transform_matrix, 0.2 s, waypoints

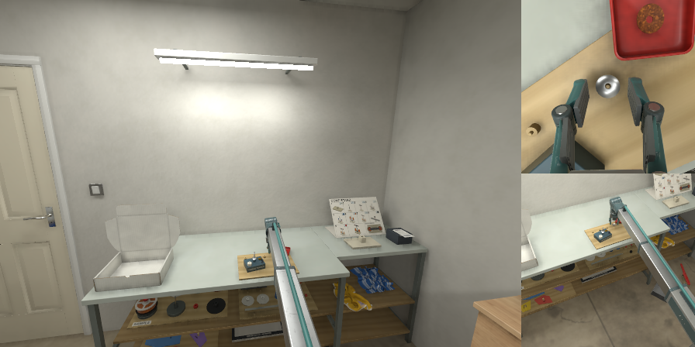R 1119 -272 45, 22 -17 -96, -62 -78 0, 42. Base. Camera 44 143 765, 94 -29 -18, -29 -96 0
matrix: 0.753 -0.621 0.216 1.119 -0.598 -0.784 -0.169 -0.272 0.274 -0.002 -0.962 0.045; gripper: 0.042
base: 0.000 0.000 0.000

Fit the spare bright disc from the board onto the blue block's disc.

matrix: 0.753 -0.621 0.216 1.119 -0.598 -0.784 -0.168 -0.272 0.273 -0.003 -0.962 0.035
